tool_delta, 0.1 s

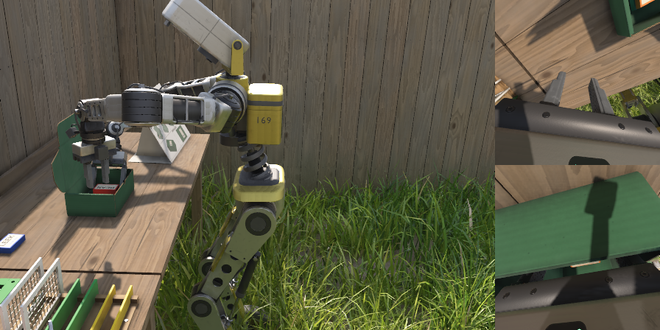R -491 662 1553, -2 81 -58, 100 0 -3, 93. L -422 521 1251, 0 100 0, 66 0 75, 40. Base. Camera 1483, 1 35 94, 100 -2 0

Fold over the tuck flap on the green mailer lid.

R490500485 L513507490498505505500 B500500500
